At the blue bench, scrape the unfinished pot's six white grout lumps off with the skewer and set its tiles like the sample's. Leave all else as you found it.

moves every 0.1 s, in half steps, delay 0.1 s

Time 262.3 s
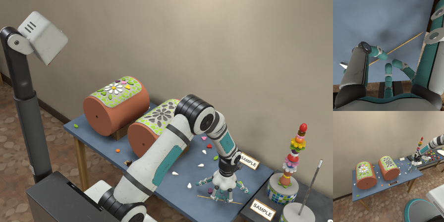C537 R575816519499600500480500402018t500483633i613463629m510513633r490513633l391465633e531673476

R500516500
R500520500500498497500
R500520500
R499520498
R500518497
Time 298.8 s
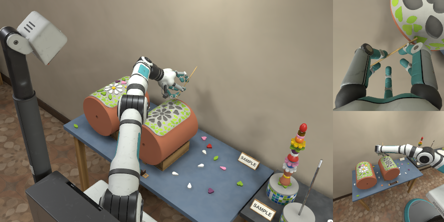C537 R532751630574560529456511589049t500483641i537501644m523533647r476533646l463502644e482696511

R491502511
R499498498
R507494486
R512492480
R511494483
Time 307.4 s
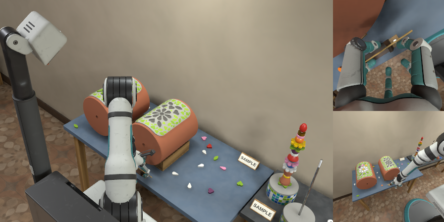C537 R481819552518596521437527428069t500458647i541487646m525534647r475535647l459487647e474667494

R497456484499502498500
R520446465492508494500
R548444445485514489500
R570444434480520488500
R581446432477524488500
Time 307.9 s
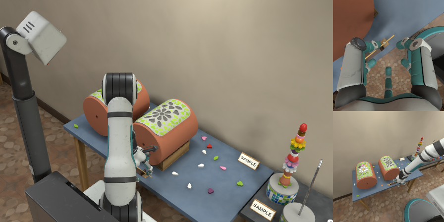C537 R485808545523596515434527430069t500458647i540487646m525534647r475534647l459487647e475659486

R590446436475526489500
R596442446475526489500
R601438462478530492500
R604436478482534497500
R607436500490536501500
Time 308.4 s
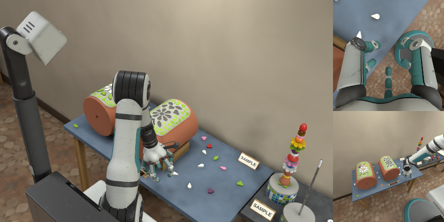C537 R512791530531594486419519445069t500458647i540487646m525534647r475534647l460487647e484652477

R608436520497538503500
R605436532503540503500
R603438536507540505500
R601438540511538507500
R600438542515536508500
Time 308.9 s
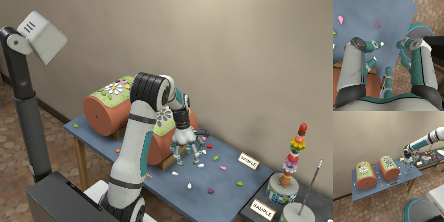C537 R540775537519595477404514477069t500458647i540487646m525534647r475534647l460487647e497653475

R598438543518534509500
R597436541519532510500
R595438538522528510500
R590440536523526509500
R576450528519520507500
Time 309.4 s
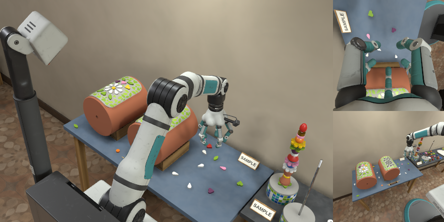C537 R565758549504599490400505508069t500458647i540487646m525534647r475534647l460487647e510657476

R558462519515514506500
R536474512510508502500
R518486506506504501500
R506494501503502500500
hold
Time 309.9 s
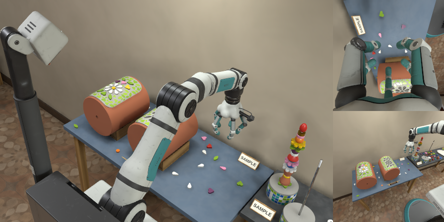C537 R577751554500600500402500518069t500458647i540487646m525534647r475534647l460487647e517661476

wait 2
Rt500503500i497501500m498497500r502497500l503501500
Rt500507500i494502500m496494500r504495500l506502500
Rt500510500i491503500m494492500r506492500l509503500
Rt500511500i489503500m493491500r507491500l511504500
Rt500511500i489503500m493490500r507490500l511504500
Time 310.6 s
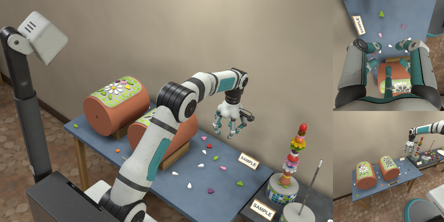C537 R577751554500600500402500519061t500462647i537488646m523531647r477531647l463488647e517661476

Rt500511500i489503500m493490500r507490500l511504500
Rt500501499i497501499m498498499r502497499l503501499
Rt500509496i487504495m492489494r508489494l513504494
Rt500502500i499500500m499498500r501499500l502500500
Ri498501501m498498501r501498501l502500501
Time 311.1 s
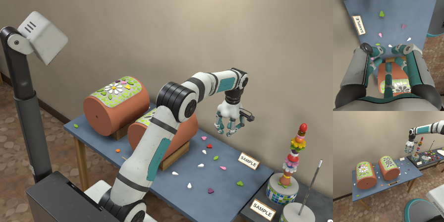C537 R577751554500600500402500519032t500475646i523492645m514519646r486519645l477493645e517661476

Rt500500502i500500503m501501503r499501503l499500503
Rt500507497i490503495m494491495r506492495l510503495
Rt500520489i474509483m484477482r516478483l526509483
Rt500499500i499500500m500499500r501500500l500500501
Rt500503499i495502498m496496498r503496498l505502498
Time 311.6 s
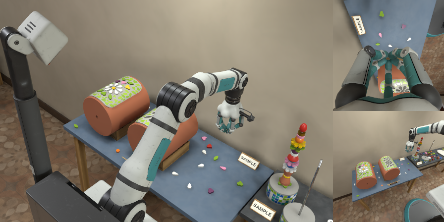C537 R577751554500600500402500519004t500488641i509496640m505507640r494508640l491497640e517661476

Rt500492505i510498506m506509506r494508506l490497506
hold
Rm505507504
Rl496499502
B500503500
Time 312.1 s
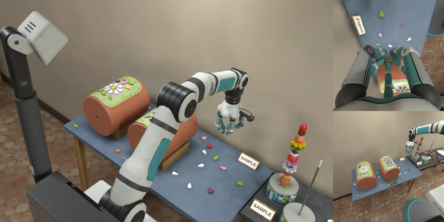C537 R577751554500600500402500519023t500480647i518494646m511515646r489515646l482494646e517661476

B502510500
B504521500
B506532500
B508542501
B509551501
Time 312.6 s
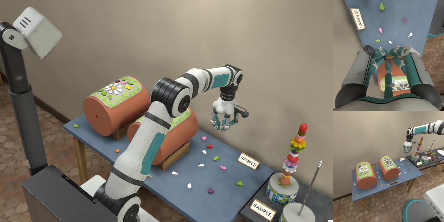C537 R571751561500600500402500519024t500480647i519494646m512516647r488516646l481494646e512661482

B510558501
B511562500
B512564500
B512566501
B512565501
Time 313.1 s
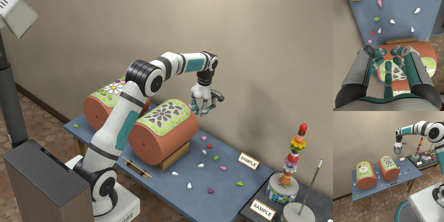C537 R549751587500600500402500518024t500480647i519494646m512516647r488516646l481494646e492661506

B511562501
B510556501
B509550501
B508542500
B506532500
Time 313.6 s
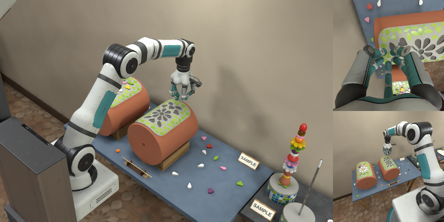C537 R529751612500600500402500518024t500480647i519494646m512516647r488516646l481494646e471661532

B504521500
B502510500
hold
hold
hold
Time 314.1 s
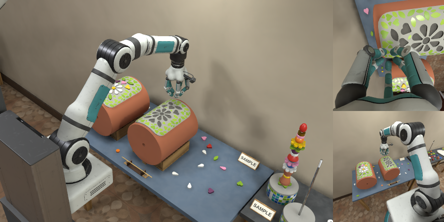C537 R524751618500600500402500518024t500480647i519494646m512516647r488516646l481494646e464661540

hold
hold
hold
hold
hold
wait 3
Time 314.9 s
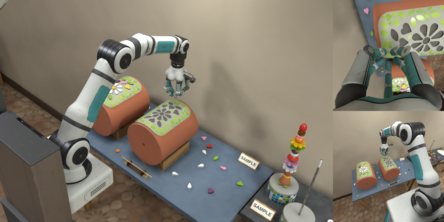C537 R524751618500600500402500518024t500480647i519494646m512516647r488516646l481494646e464661540

hold
R502500493501502502500
R503502485501506504500
R507506468502516509500
R513512447505528512500
R517518426504540517500
R519524411505550522500
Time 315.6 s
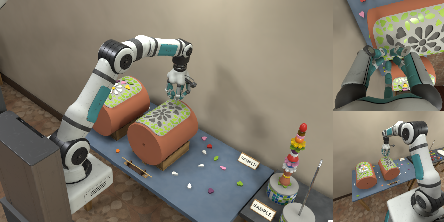C537 R525753612495600502405494529024t500480647i519494646m512516647r488516646l481494646e466660536

R520528402506556523500
R519530401506558523500
R514532402505560525500
R510538403505560525500
R507542405502560524500
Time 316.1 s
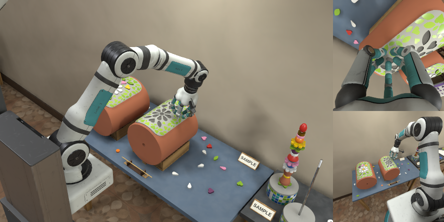C537 R530761588478596515435474571024t500480647i519494646m512516647r488516646l481494646e471655524

R501548408502560524500
R495554413502560524500
R489558415499560524500
R483562420498562525500
R476566424498562525500
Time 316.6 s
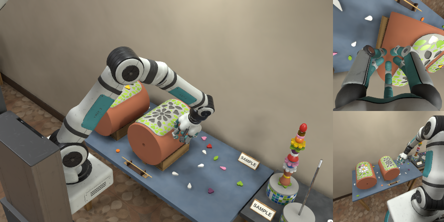C537 R530774564469590532490463593024t500480647i519494646m512516647r488516646l481494646e476654512

R469568429498560525500
R462570436496560527500
R453572440493560526500
R444572448492560528500
R434570459492556528500
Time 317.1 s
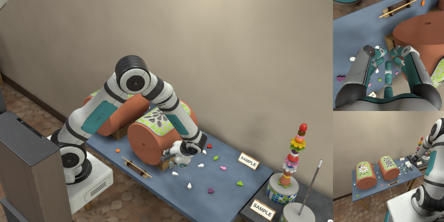C537 R521793547471583547550472581024t500480647i519494646m512516647r488516646l481494646e483657504

R430568470491550526500
R439560480491534521500
R454550492494520515500
R475534498498510507500
R492518499
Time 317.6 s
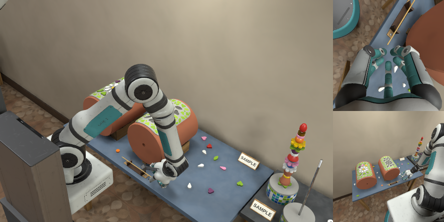C537 R506810540473581552582491557024t500480647i519494646m512516647r488516646l481494646e490664501

hold
hold
R499498498
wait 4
R494508502
R488518507
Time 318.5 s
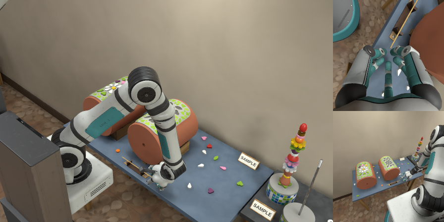C537 R505813540473581552583492555024t500480647i519494646m512516647r488516646l481494646e492665502

R480518514
R474510519
R471504524
R469500526
R474498519
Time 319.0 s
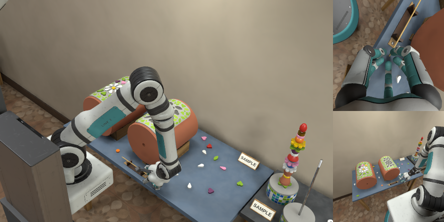C537 R499817544473581552583492556024t500480647i519494646m512516647r488516646l481494646e493667506

R482498513
R488498507
R491498505
hold
hold
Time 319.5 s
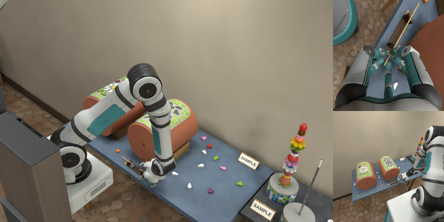C537 R495817548473581552583492555024t500480647i519494646m512516647r488516646l481494646e491666509

hold
R499500498503498503500t500504500i498501500m498497500r502498500l503501500
R499500498505498506500t500505500i496501500m497496500r503497500l504501500
R500500497506500508500l505502500
R500498497509500511500t500503498i496501498m497496498r502497498l504501498
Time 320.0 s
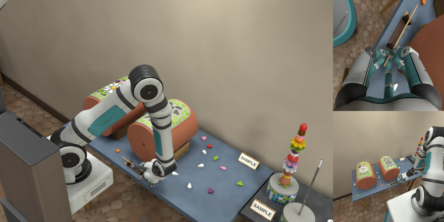C537 R495817548470579554583493556018t500483647i517495646m510514647r490514646l483494647e492668509

R500498497509500511500t500510495i487504493m492488492r508489493l513504493
R500496497511500509500t500500501i499500500m500500501r500499500l501500500
R499492498511500509500t500498502i501499502m502502502r499501502
R497486497509500511500t500496502i503499503r498503503l496499503
R495482494510500512500l498499501
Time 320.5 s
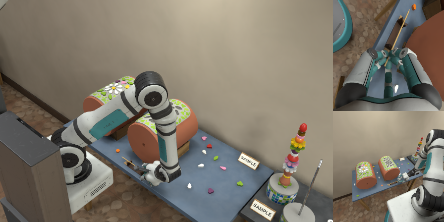C537 R495816548463571560583496555012t500486647i514495646m508511646r491511646l487496646e496672506

R489478491512500514500
R484476487513500515500
R481474487513500513500
R481474487512500511500
R481476487509500511500
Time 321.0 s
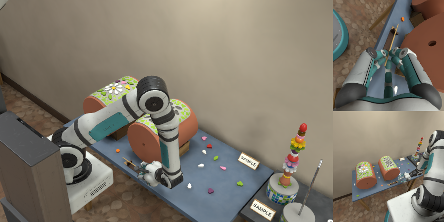C537 R491809545455559567584500555015t500485647i515495647m509512647r491513647l485495646e498673501

R485482492508500509500
R490488498
R494494499503500503500
hold
R499500498
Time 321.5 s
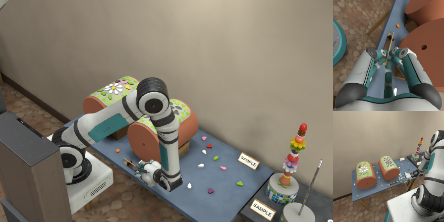C537 R489806544452553570584503555015t500485647i515495647m509512647r491513647l485495646e498673498

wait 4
R497498500
hold
hold
hold
Rt500504500i496501500m498497500r503497500l503501500
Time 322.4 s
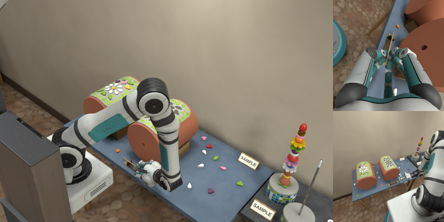C537 R489806544452553570584503555015t500485647i515495647m509512647r491513647l485495646e499673498

Rt500505500i495502500m497496500r504495500l504502500
Rt500505500i495502500l505502500
Rt500505500i494502500m496495500r504494499l505502500
Rt500506499i493502500m496495500r505493501l506502499
Rt500506499i492503501m495493501l507502501
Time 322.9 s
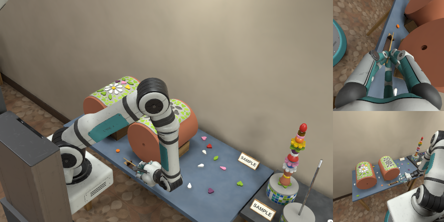C537 R489806544452553570584503555006t500489648i511496648m507509648r493508648l489497648e499673498

Ri492503500l508502501
Rt500506497i489503494m493491494r508491495l507502496
Rt500509495i483505491m490487491r510486492l511504491
Ri485504491
Rm492488493
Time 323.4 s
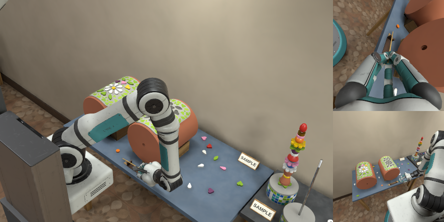C537 R489806544452553570584503555000t500493647i508498650m504507650r495506651l493497648e499673498

Rr510488492l509505493
Rl510505493
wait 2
Rt500511494i482505490m490485490r514484489l514506491
R499494498t500512492i480506488m489483488r515483487l515507489
R496482495r515482487l516507489
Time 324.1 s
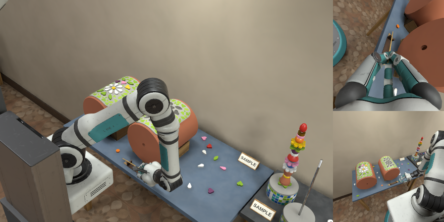C537 R489806544452553570584503555000t500493647i508498650m504506650r495505651l493496647e499673498

R495470494
R492458494500498497500t500512493
R491446495500496497500
R490434506505488496500
R490424519506480492500
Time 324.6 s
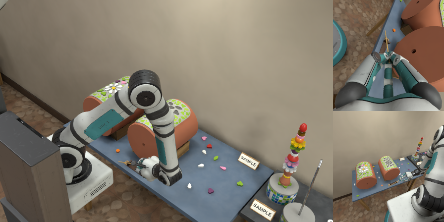C537 R487795543452553569582501557000t500493647i507497650m504506650r495505650l494497647e492665497

R490412532510472487500
R491402539513466484500
R492398546513462481500
R494398555513460478500
R497404568514460476500
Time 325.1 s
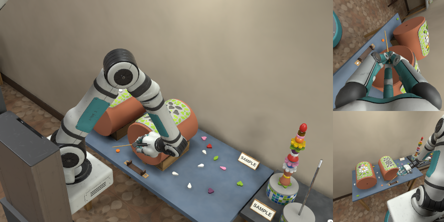C537 R485771553441555558561484577000t500493647i507497650m504506650r495505650l494497647e474650502

R502414577514458473500
R510424583514458470500
R519434588513460468500
R525444592510460465500
R530454592510460463500i482507489m489484489r516482487
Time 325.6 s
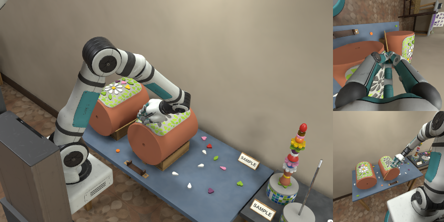C537 R487751575438567541521464591000t500493647i507497650m504506650r495505650l494497647e459644508

R534464594510462463500
R536472595508464462500
R534480597508464462500
R532484598508464462500
R532490598508466462500
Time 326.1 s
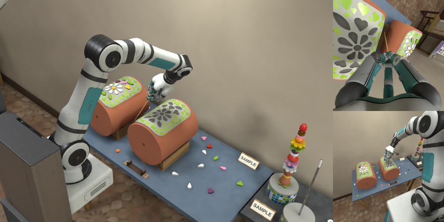C537 R496743601453584526473458587000t500493647i507497650m505506650r496505650l494497647e459647519

R534496600506468461500
R532504601505468462500
R531510599505468462500
R530518598505468462500t499512493m488485488r514482487
R528524596505468462500
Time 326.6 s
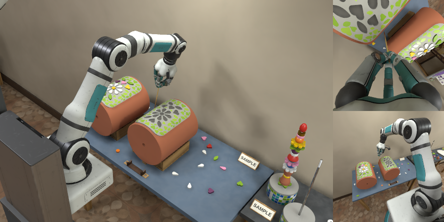C537 R505744625475595519439469573000t500493647i507497650m505506650r496505650l494497647e461656535

R527536598505470465500
R524544597504474468500
R521552594507476471500
R516554588507478474500
R511556563506484479500
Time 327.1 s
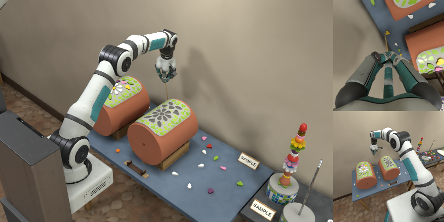C537 R512756655501598520414491550000t500493647i508497650m505505650r497505650l494497647e463673553

R506552539505490488500i482509489m488486490r513482488
R504536515
R503520503503500497500
hold
hold
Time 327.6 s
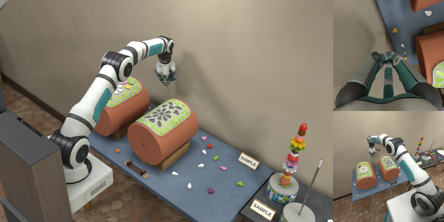C537 R513766663508597523410497544000t500493647i508498650m505506650r496505650l494497647e463683560

R502498496
Ri481507488m489485489
Rt499509495i486505492m491488492r511487491l511504493
hold
Rm492488492
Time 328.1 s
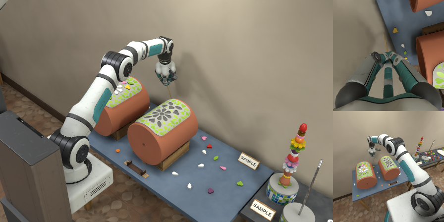C537 R514766663508597523410497544000t500493647i508498651m505506650r496504650l494497647e463683560

Ri485505492
hold
Ri485506492m490487491r510489493l511504493
hold
hold
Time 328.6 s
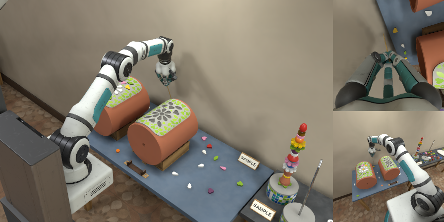C537 R514766663508597523410497544000t500492647i509497651m505506650r496504650l494497647e463683560

hold
R501496494
hold
hold
hold
R495506497
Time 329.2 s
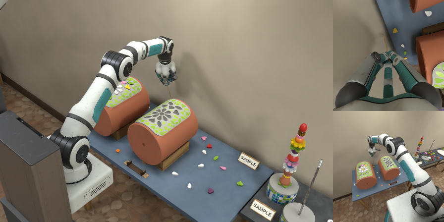C537 R514766663508597523410497544000t500492647i509497651m505506650r496504650l494497647e463683560

R486514496
R476524494
R470530492m491486491r509490493
R467536491
R467534491
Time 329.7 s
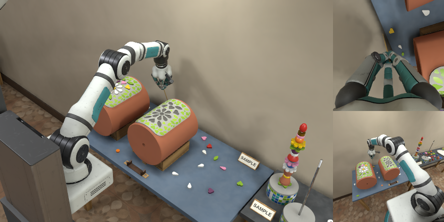C537 R508772662508597523410497544000t500492647i509497651m505506650r496504650l494497647e461681560

R474526493
R482516494
R487508490
R490502485i485507491m491486490r509491494
R485498473
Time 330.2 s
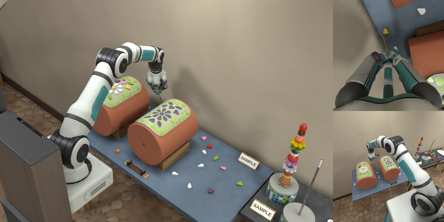C537 R503778661508597523410497544000t500492648i509497651m506506650r496504650l494497647e459679560

R478496461
R474496457
R477498457
R483498467
R489498481
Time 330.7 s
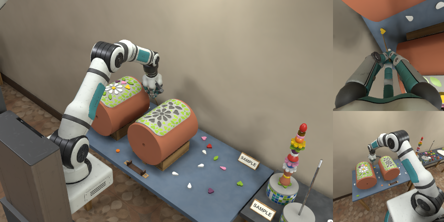C537 R497778651508597523410497544000t500492647i509497651m505506650r496504650l494497646e456670554

R496498493
R503496500
R507496505
R506494508
hold
